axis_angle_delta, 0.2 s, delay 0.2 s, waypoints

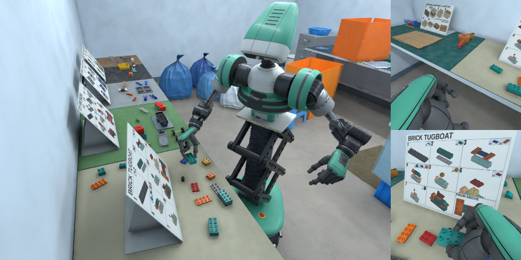R 533 -72 95, 28 58 -76, 90 -43 0, 14, tips 14 27 124, 15 67 125, 7 45 63, -10 43 56, -22 42 51. L 375 395 153, 26 -56 -79, -91 -42 0, 33, tips 15 -14 124, 15 -79 125, 7 -44 74, -10 -41 66, -21 -39 59. Base. Camera 1157 527 754, -63 -58 -51, -67 74 0

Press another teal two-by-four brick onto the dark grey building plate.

right position: -1.6 8.7 -2.0; rotation: -0.82 0.40 0.41 1.2; gripper: 0.0; thumb: 0.3 3.1 -1.2; index: 0.6 -3.0 -1.2; middle: 0.0 0.0 0.1; ring: 0.0 0.0 0.0; little: 0.0 0.0 0.0
left position: 0.1 -0.1 0.0; gripper: 3.4; thumb: 0.0 0.0 0.0; index: 0.0 0.0 0.0; middle: 0.0 0.0 -0.1; ring: 0.0 0.0 0.0; little: 0.0 0.0 0.0
base: 0.0 0.0 0.0
